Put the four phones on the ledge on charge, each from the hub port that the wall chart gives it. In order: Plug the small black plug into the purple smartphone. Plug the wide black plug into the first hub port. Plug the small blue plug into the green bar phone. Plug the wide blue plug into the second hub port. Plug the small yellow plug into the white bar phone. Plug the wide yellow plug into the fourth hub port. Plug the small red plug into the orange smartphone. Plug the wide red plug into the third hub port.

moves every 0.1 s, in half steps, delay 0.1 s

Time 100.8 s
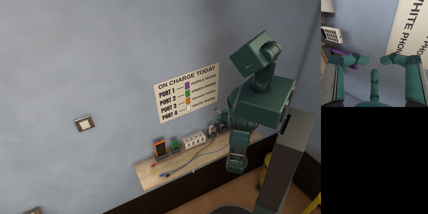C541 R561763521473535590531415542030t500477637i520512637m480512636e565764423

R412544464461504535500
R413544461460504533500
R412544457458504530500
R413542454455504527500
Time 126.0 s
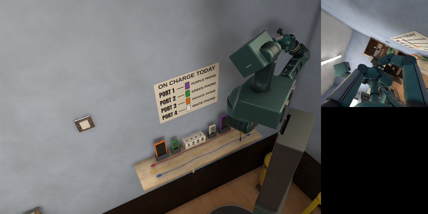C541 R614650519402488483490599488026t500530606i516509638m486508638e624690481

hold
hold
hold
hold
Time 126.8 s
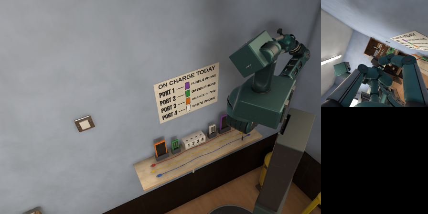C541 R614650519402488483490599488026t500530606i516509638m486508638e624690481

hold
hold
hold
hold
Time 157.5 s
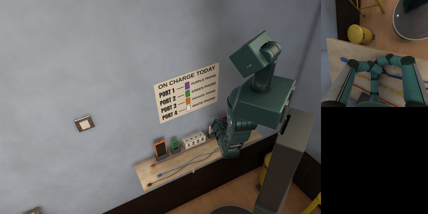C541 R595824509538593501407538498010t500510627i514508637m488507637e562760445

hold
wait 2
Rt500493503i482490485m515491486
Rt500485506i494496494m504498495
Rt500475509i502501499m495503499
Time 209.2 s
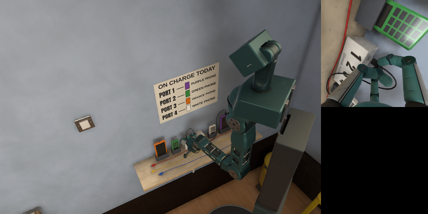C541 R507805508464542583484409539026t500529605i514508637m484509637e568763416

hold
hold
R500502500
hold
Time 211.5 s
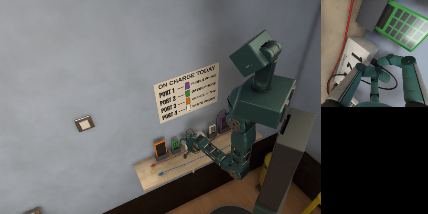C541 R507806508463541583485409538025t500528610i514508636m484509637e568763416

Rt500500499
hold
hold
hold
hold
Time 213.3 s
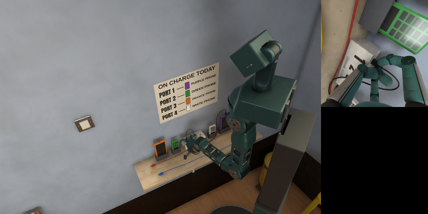C541 R507809508463541584485409538026t500530606i514508636m484509637e567763417

hold
hold
hold
hold
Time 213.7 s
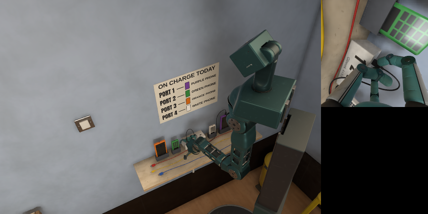C541 R507809508463541584485409538026t500530606i514508636m484509637e567763417

hold
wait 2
R500506500t500500499i488493491m513492491
R500502500t500499500i500500501m501500500
Rt500499501i501500500m499500500
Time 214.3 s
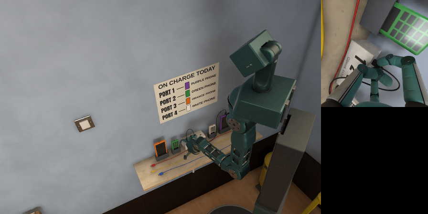C541 R507809508464541584485409538025t500530606i514508636m485509637e567763417

R500502500t500498502i502501500m498501500
Rt500498502i502501500m498501500
Rt500495504i503502500m497502500
Rt500474519i507504500m493504500
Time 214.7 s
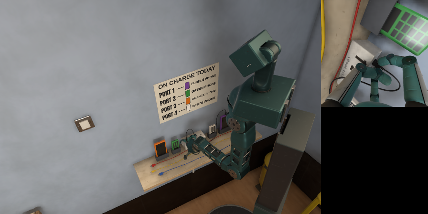C541 R507809508464542583484409539026t500528608i515509636m483510637e567763417

Rt500464524i511506500m490506499
Rt500465519i508504500m493504499
Rt500468517i503502500m498501500
R498520504499500498500t500464516i499499500m502499500
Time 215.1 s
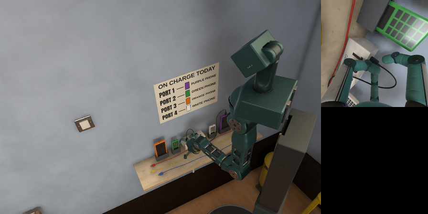C541 R507807507463542583485409539023t500499625i525514636m474515636e568763416

Rt500473511i497498500m503498500
Rt500476512i496498500m504498500
R495512510t500478512m504498500
R497512507t500477513i498499500
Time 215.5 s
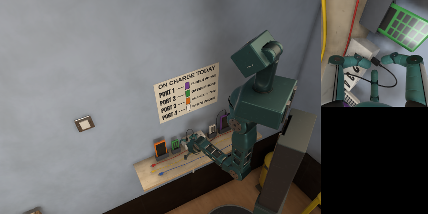C541 R508807507463541583484409538029t500482628i522513636m478513637e568763416

R503506491t500476514
R512496471500500500500t500476514
R514472455504500502500t500488509
R513448446506500506500t500512498
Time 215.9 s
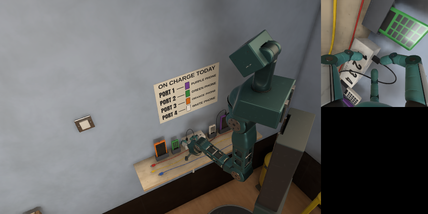C541 R509806503463542583484409539042t500459642i520512636m480512636e570763413

R493424459510500512500t500517494
R471406481514500515500t500514494
R460400497516500513500
R466402506514498507500
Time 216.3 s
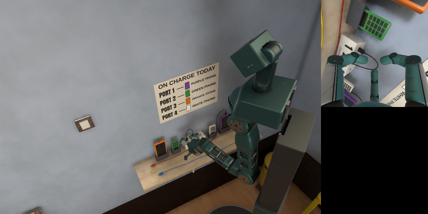C541 R506789496461532586492406532031t500475637i520512636m480512636e577761409

R494408520517494489500
R525418531520492472500
R555438536518492462500
R573462536515492454500
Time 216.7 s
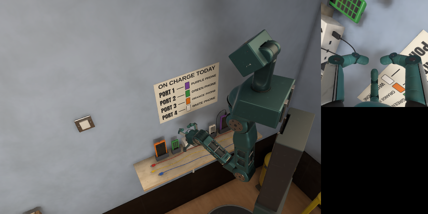C541 R505772500459526588483404521030t500476637i520512636m480512636e574762412

R584478534512494452500
R588488533509496451500
R592494531506496451500
R595498529502496448500
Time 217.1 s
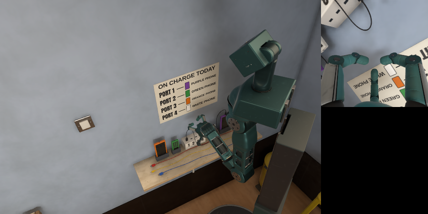C541 R525766508465532588447416510030t500476637i520512636m480512636e571762412

R597500525499496448500
R599502524498498449500
R600504521493498449500
R600506518489498450500
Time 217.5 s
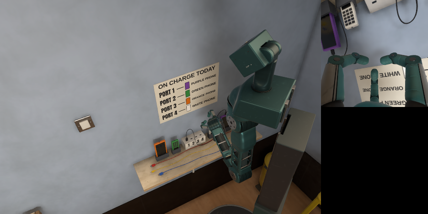C541 R546766513476544586420440508030t500476637i520512636m480512636e568762411

R601508516484498450500
R600512514483498452500
R600516511479496454500
R598518508476496456500
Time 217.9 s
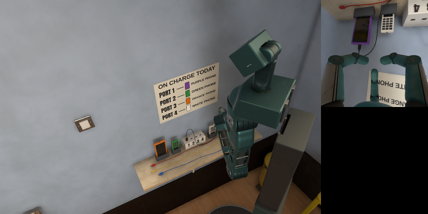C541 R565768516489558581406468510030t500476637i520512636m480512636e565763415

R595522507472494456500
R593526507470492458500
R590530506468492461500
R589534504465490465500
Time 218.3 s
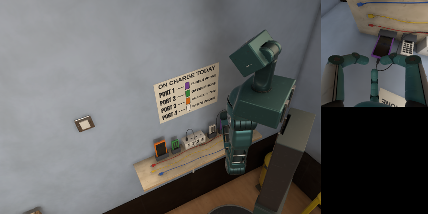C541 R588773517508575566400504507030t500476637i520512636m480512636e564763421

R586536504462488467500
R582540501462486470500
R581544500461486473500
R578546499460484476500
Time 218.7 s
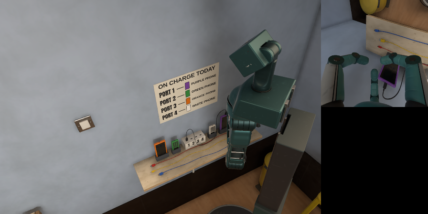C541 R604780517519586547403524495030t500476637i520512636m480512636e566763429

R575548499460482478500
R570552497459482481500
R560554497464484485500
R550554496471484488500
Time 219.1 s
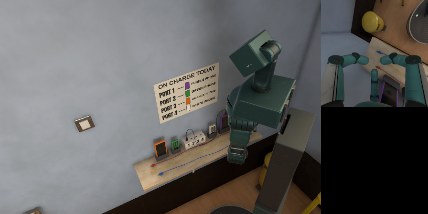C541 R620791515529593523410534475030t500476637i520512636m480512636e569761437

R537552498477488491500
R522548497485492495500
R511538498
R502530499
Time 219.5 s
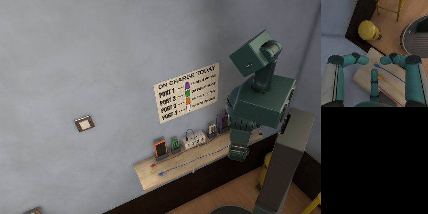C541 R629803514533594509415534460030t500476637i520512636m480512636e572760440

R497516499502500499500
hold
hold
hold
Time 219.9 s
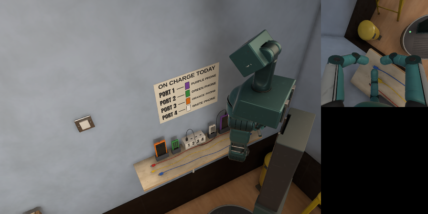C541 R629805514534594510415534460030t500476637i520512636m480512636e572760440

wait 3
R502504499t500496500i503502500m496502500
R502508499t500491501i508505501m492505501
R503512501t500488506i513507509m487507509
R501512502t500486513i513507514m487507514
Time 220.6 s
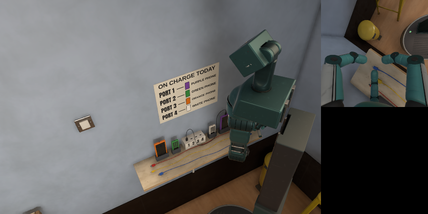C541 R629806514533594510415534460038t500472637i523514637m476514637e572760440

R500510500t500485513i512507511m488507511
R500510500t500484508i515509507m485509507
R500512500t500483503i516509503m484509503
R500510500t500482501i517510502m483510502
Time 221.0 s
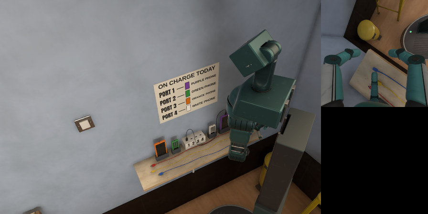C541 R630809514533594510415534460077t500453652i540523651m460523651e572760440

R500510500t500480500i516509500m484509500
R502512499t500481500i516509500m484509500
R502518499t500482500i516509500m484509500
R502522499t500490501i512507500m488507500
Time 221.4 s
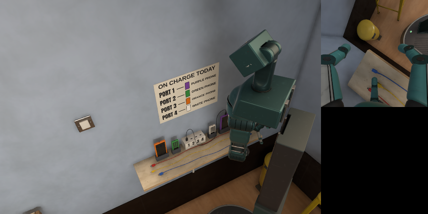C541 R630812514533594510415534460132t500425653i564537653m436537653e572760440

R501524494t500493500i506503500m494503500
R503524491
R507516478t500499499
R513504472
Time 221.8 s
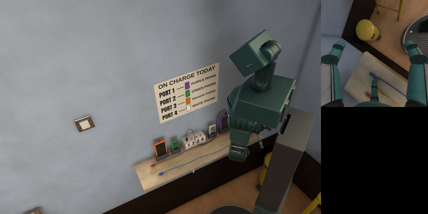C541 R630817513533594510415534460148t500415653i573542653m427542653e572761440

R514500467
R513498468
R509486477
R505476490
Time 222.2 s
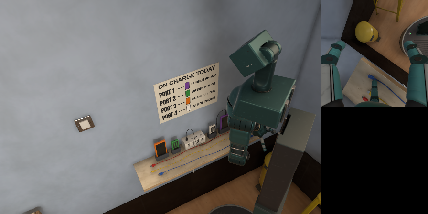C541 R633816506533594510415534460148t500416652i573542653m427542653e571762435

R502472499
R499474503
R498484504
R498492501
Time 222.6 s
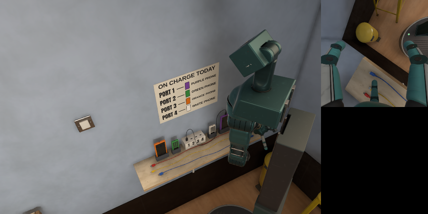C541 R633811506533594510415534460148t500416652i573542653m427542653e571762434

hold
hold
R493504507502498499500t500504501i497499500m503498500
R485508514502494499500t500509501i493496500m507496500
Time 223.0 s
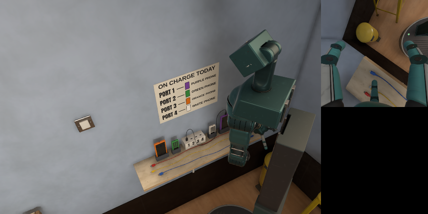C541 R633810506534594510415535460148t500416652i573542653m427542653e571762434

R480508518503492498500t500512500i490494499m510494499
R479508519503492498500t500510499i491495499m509495499
R480508518503494498500t500507499i491495499m509495499
R480508518503494498500t500505500i490494500m510494500
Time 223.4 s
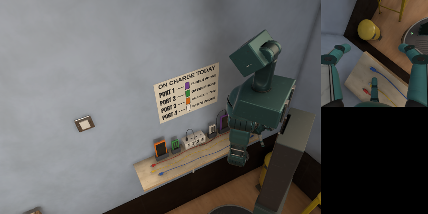C541 R629812510534593513418537457125t500430652i561535652m439535652e570762433

R480508518503494498500t500505500i489494500m511494500
R480508518503494498500t500506500i489494500m511494500
R480508518504492499500t500507500i489494500m511494500
R480508518504492499500t500508500i489494500m511494500
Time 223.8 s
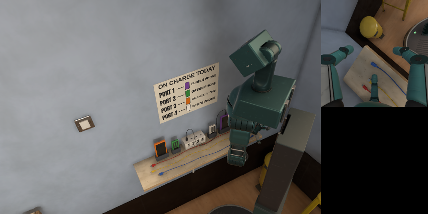C541 R625814514535592517420539454100t500437652i549528652m452528652e569762434

R480508518503494498500t500508500i489494497m511494497
R480506518503494498500t500509500i490494492m510494492
R482506516503494498500t500509500i490494488m510494488
R485508514503494498500t500510500i489494488m510494488
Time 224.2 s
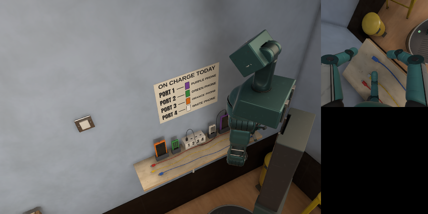C541 R621815518535591521423541451071t500447652i534520647m466520647e568762434

R491504508t500512493i490494492m510494492
Rt500512489i491495496m509495496
R498500501t500512486
Rt500511490i495497499m505497499
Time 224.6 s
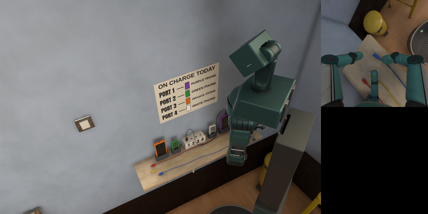C541 R619816519536590523425543450043t500463644i522513637m477513637e568762434

R500500500t500509495i496498500m504498500
Rt500507499
Rt500505500
Rt500504500
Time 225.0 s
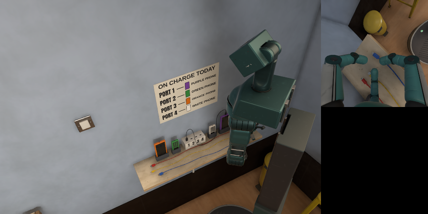C541 R619816520536590523424543450028t500474637i518511637m482511637e568762434

Rt500503499i499499499m502499499
Rt500505498i495497497m505497497
R500502500t500501499i499499499m501499499
R507514503t500501501i501501501m498501501
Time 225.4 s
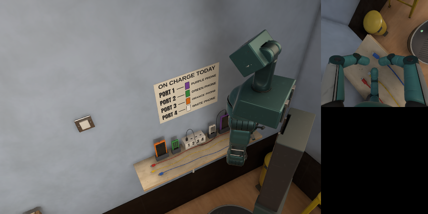C541 R619816519536590523424543450021t500480635i515509635m485509635e568762434

R512526504500502500500
R513530506t500500501
R513526508
R510522505
